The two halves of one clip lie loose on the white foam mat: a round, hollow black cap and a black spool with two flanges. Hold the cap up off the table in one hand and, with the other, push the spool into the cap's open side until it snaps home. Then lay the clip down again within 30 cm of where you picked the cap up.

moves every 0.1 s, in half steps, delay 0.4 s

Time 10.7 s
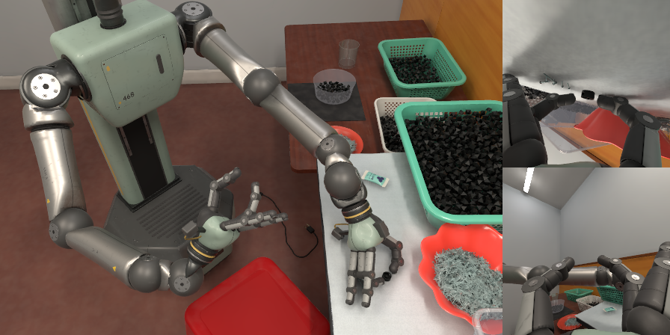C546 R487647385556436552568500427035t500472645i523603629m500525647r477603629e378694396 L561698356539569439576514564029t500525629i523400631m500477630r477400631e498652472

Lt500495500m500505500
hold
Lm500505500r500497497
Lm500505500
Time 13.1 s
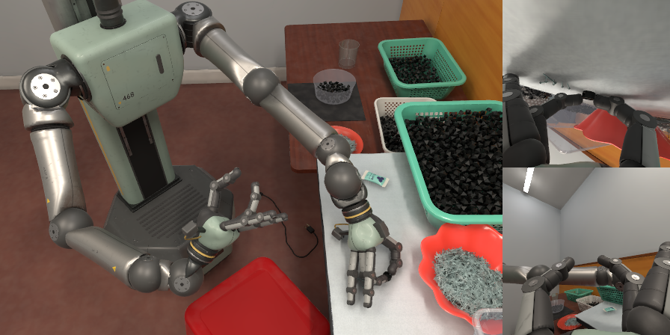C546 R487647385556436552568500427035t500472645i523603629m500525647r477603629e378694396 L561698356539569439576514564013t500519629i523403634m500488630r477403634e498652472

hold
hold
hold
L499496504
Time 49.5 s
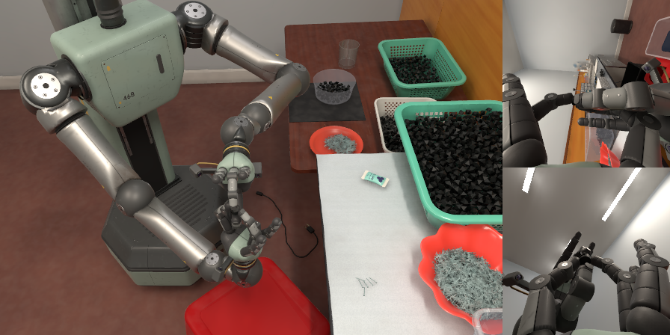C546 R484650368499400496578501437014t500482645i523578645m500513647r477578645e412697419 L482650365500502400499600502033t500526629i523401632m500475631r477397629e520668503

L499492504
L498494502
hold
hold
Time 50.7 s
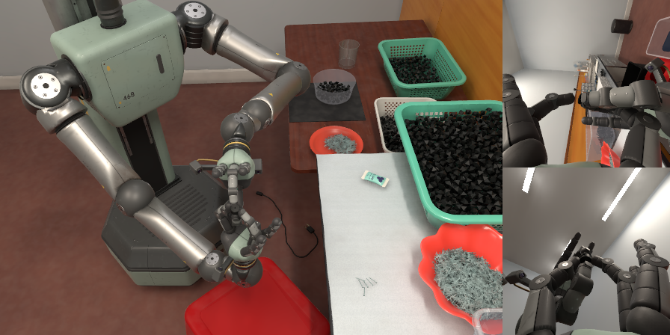C546 R484650368499400496578501437014t500482644i523578645m500514647r477578645e412697419 L482648366500502400499600502032t500526629i523398630m500477631r477397629e521667504

Lt500496500
hold
Lt500499500
Lt500500499i500502502m500503499r500500499
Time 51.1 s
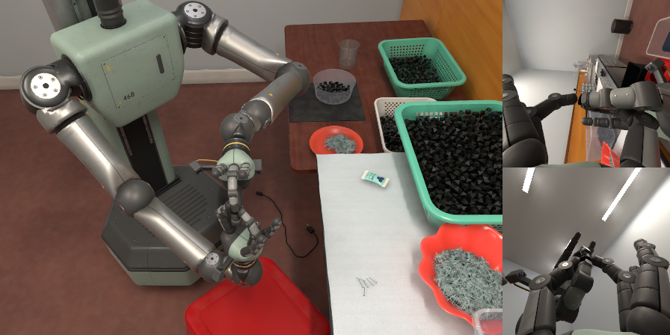C546 R484650368499400496578501437014t500483644i523578645m500514647r477578645e412697419 L482648365500502400499600502025t500523629i523398629m500481631r477401632e520667503

Lt500501500i500500499m500501500r500498498
Lt500500499r500498498
Lt500498499i500502501m500503499r500499499
Lt500498500i500496497m500499500r500496496
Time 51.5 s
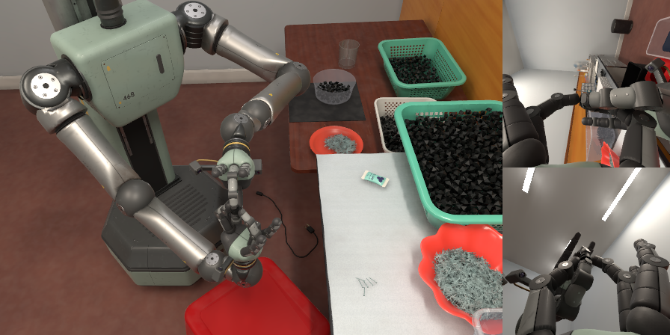C546 R484650368499400496578501437014t500483644i523578645m500514647r477578645e412697419 L482648365500502400499600502019t500520629i523398629m500484630r477399631e520667503

Li500496496
Li500496496r500496496
L498500502i500496496
L497500505i500498498
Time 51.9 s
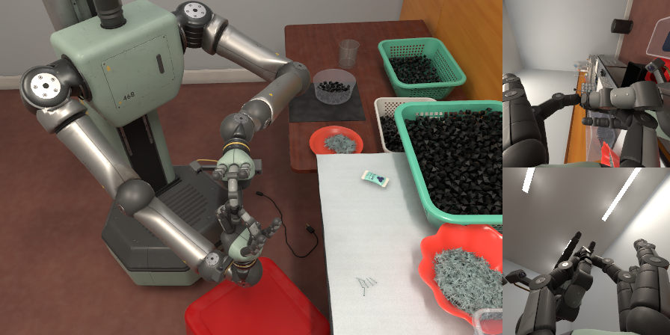C546 R484650368499400496578501437014t500483644i523578645m500514647r477578645e412697419 L482648365500502400499600502017t500520628i523402633m500485630r477401633e520667503

L497500507
hold
Li500498498
hold
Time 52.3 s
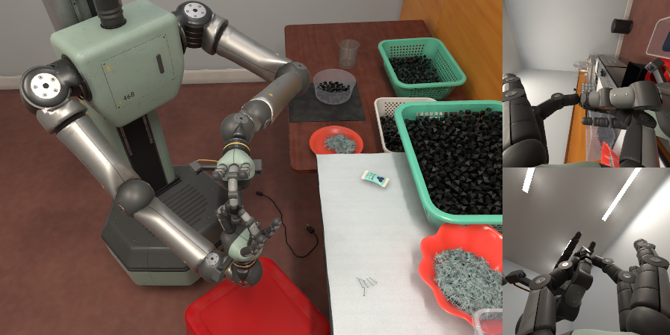C546 R484650368499400496578501437014t500483644i523578645m500514647r477578645e412697419 L482648366500502400499600502018t500519629i523401632m500483630r477401632e520667504

Lm500501500
Li500495495
Lt500498500m500501500
Lt500495500m500500499
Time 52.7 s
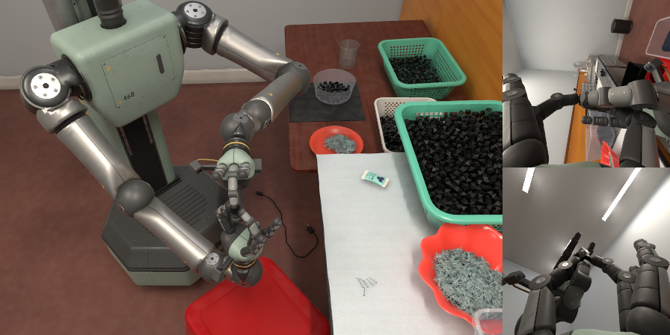C546 R484650368499400496578501437014t500483644i523578645m500514647r477578645e412697419 L482648366500502400499600502018t500519629i523403634m500483631r477401633e521667504

Lm500500499
Lt500496500m500499500
Lt500496500
hold
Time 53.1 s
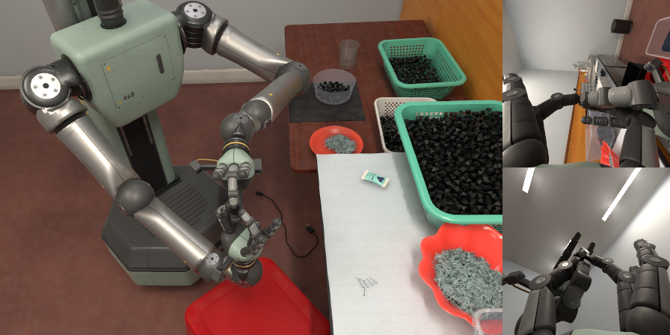C546 R484650368499400496578501437014t500483644i523578645m500514647r477578645e412697419 L482648366500502400499600502017t500517629i523402634m500483631r477401633e521667504

L498498502t500497500
Lt500501500m500501500r500496497
Lt500497497i500497497m500510495r500498498
Lt500490492i500499499m500521488r500501500
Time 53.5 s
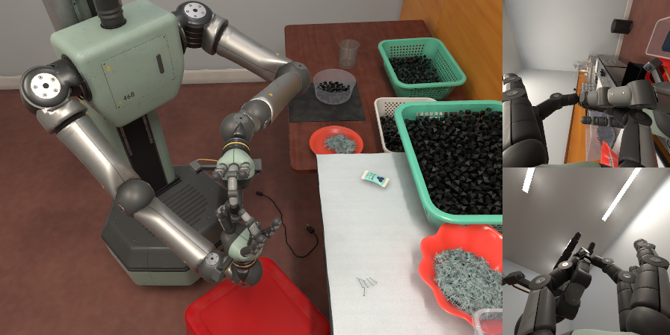C546 R484650368499400496578501437014t500482645i523578645m500514647r477578645e412697419 L482648366500502400499600502014t500514629i523402633m500482631r477401633e521667504

Lt500483487i500502501m500528479r500505504
Lt500482486i500504503m500528479r500506505
Lt500481487i500504503m500528479r500506505
Li500503502r500507505
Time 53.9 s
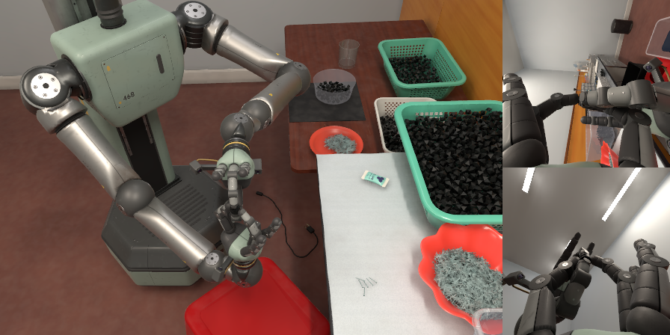C546 R484650368499400496578501438014t500482645i523578645m500514647r477578645e412697419 L482648366500502400499600502010t500513628i523403634m500485629r477400631e521667504

Lm500528479r500507505
Lm500529479r500507504
Li500499499r500507504
Lm500529478
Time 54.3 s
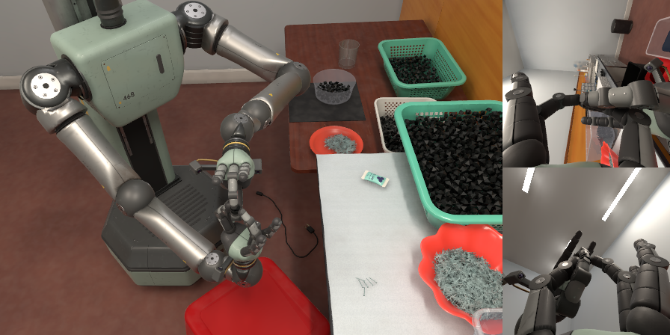C546 R484650368499400496578501437014t500482645i523578645m500514647r477578645e412697420 L482648366500502400499600502009t500512628i523411640m500485629r477407637e521667504

Lr500506503
hold
Lr500505502
Lr500504502
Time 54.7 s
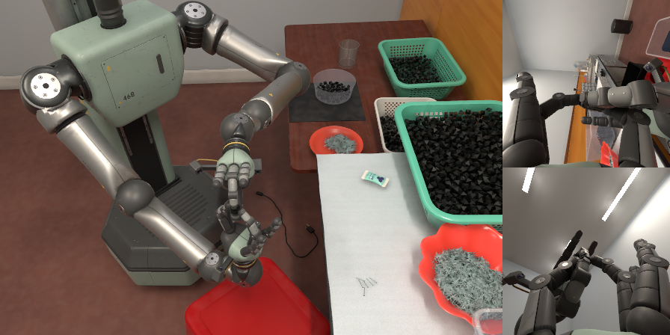C546 R484650368499400496578501437014t500482645i523578645m500514647r477578645e412697419 L482648366500502400499600502009t500512628i523414642m500485630r477414641e521667504

hold
Lr500502501
hold
hold
hold
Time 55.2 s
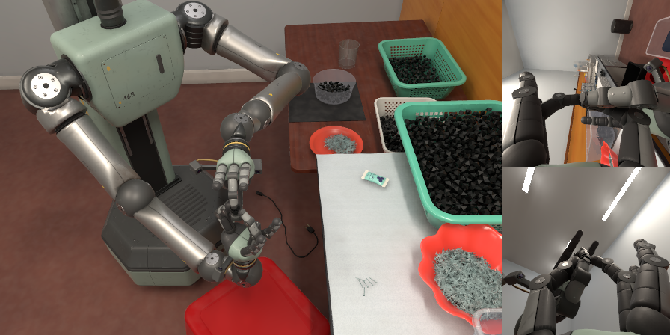C546 R484650368499400496578501437014t500482645i523578645m500514647r477578645e412697419 L482648366500502400499600502009t500512628i523416643m500485630r477421645e521667504

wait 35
Lt500482487
hold
hold
hold
hold
hold
hold
hold
Lm500529477
hold
hold
hold
hold
hold
hold
hold
hold
hold
hold
hold
hold
hold
hold
hold
hold
hold
hold
hold
hold
hold
hold
hold
hold
hold
hold
hold
hold
hold
hold
hold
hold
hold
hold
Rt500504498m500495498 Lt500485490i500496497m500526481r500501500
Rt500501500m500499500 Lt500488493i500496498m500522486r500502501
Rt500499500m500501500 Lt500491495m500517490
Lt500494497m500513493
Rt500499500m500501500 Lt500495497m500511494r500499500
Rt500499500m500501500 Lt500496498m500509495r500499499
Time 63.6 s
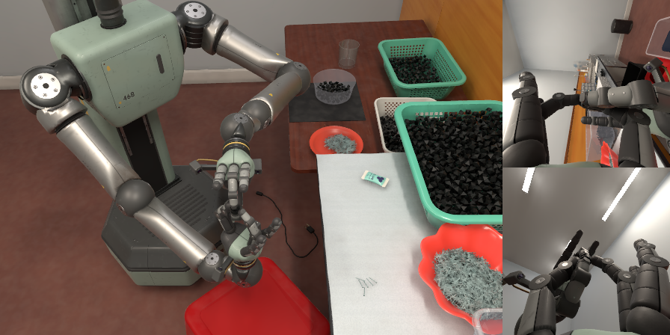C546 R484650368499400496578501437015t500482645i523578645m500514647r477578645e412697419 L482648366500502400499600502009t500512628i523416643m500485630r477423646e521667504

Rt500495500m500505500 Lm500508496
Rt500490499i500512493m500509499r500512493 Lt500497498m500507496
Rt500491500i500514492r500514492 Lm500506496
Rt500495500i500514492r500514492 Lt500497499m500506497r500499500
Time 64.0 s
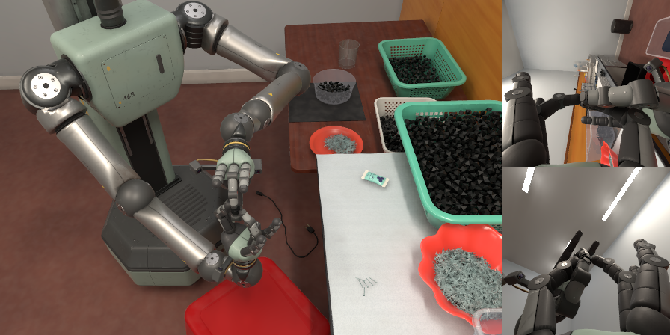C546 R484650368499400496578501437018t500480645i523578645m500516647r477578645e412697419 L482648366500502400499600502009t500512629i523412641m500485630r477423646e521667504

Rt500499500i500513491m500503500r500513491
Rt500501500i500511491r500511491
Ri500509493r500509493 Lt500497498m500505497
hold
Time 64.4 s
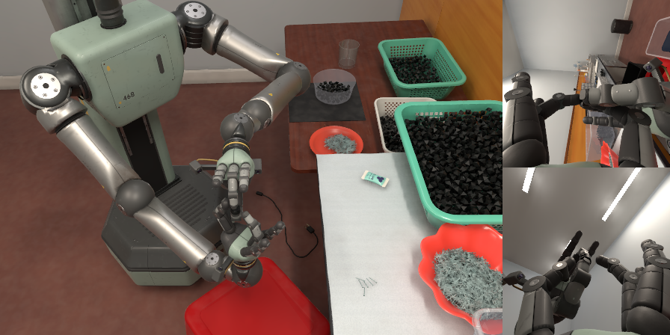C546 R484650368499400496578501437034t500472645i523590639m500524646r477590639e412697419 L482648366500502400499600502010t500513629i523412641m500485630r477423645e521667504

Ri500503498r500503498 L498498502
L501498506m500505498
R492500502 L509498515
R484504499 L517498523t500497499e515494526
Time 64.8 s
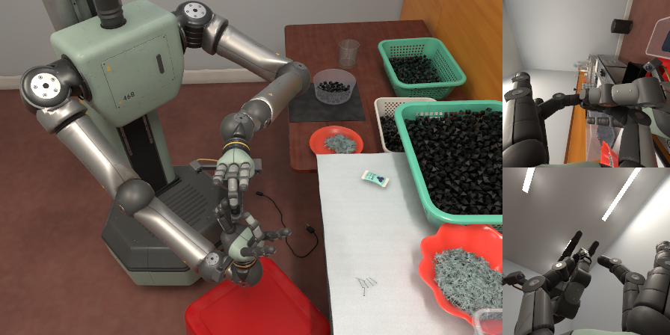C546 R484650368499400496578501437035t500473645i523602630m500525647r477602630e412697419 L482648366500502400499600502010t500513629i523412641m500485630r477422645e521667504

R473510495 L527496534505500493500
R462514491 L539492543513500481500
R455518488 L556500548524500467500
R453520489 L575518549532502455500e532432549
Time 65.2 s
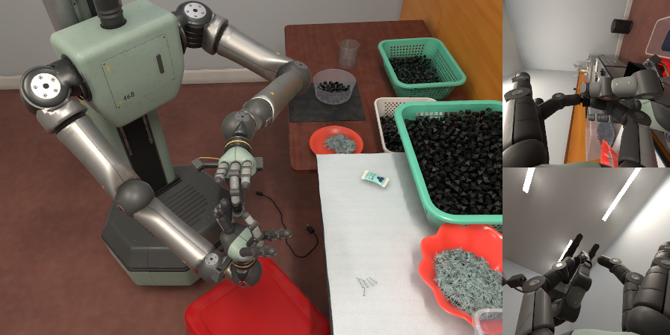C546 R483650368499400496578501437035t500473645i523603629m500525647r477603629e411698420 L484648369500502400499600502010t500513629i523412641m500485630r477422645e522667507

R451522487 L592534545539504450500e527426544
R451520487 L597546540541506449500e516436530
R453520489 L596552534543510449500e509442517
R457518490 L596554532543514451500
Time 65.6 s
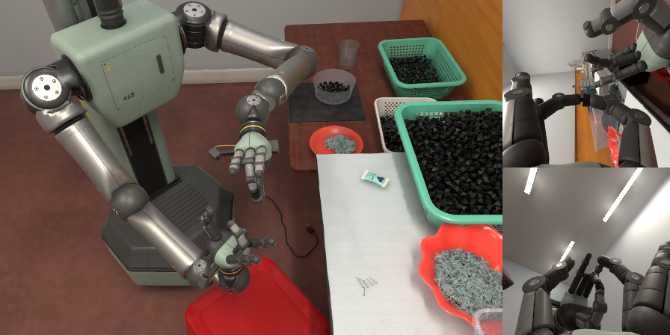C546 R474655366499400496578501437035t500473645i523603629m500525647r477603629e405703421 L497650378501517401523596517010t500513629i523412641m500485630r477422645e529656517

R466514492 L594554533544518453500
R475510495 L592558531544522455500
R483504497 L583566527545524457500
L567586520545526459500
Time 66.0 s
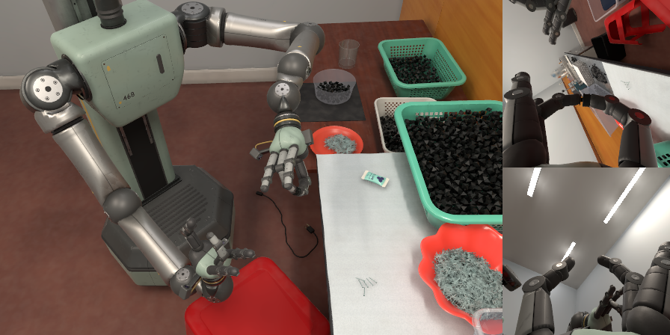C546 R464659363499400496578501438035t500473645i523603629m500525647r477603629e398707421 L518662386506544411558571540010t500513629i523412641m500485630r477422645e532644523

L547594513542528463500
L534586510537526468500e484486448
L526568507530522476500e483486454
L518550507521516484500
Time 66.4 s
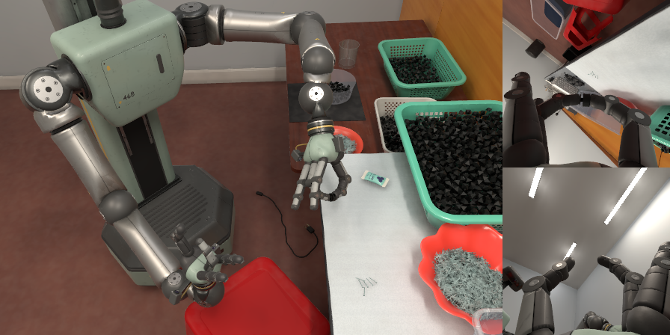C546 R461661362499400497578501437035t500473645i523603629m500525647r477603629e396709422 L535675392510566425581538544010t500513629i523412641m500485630r477422645e532638521

L511534504514510489500
L504524501
L498514500
L498508502500500500500
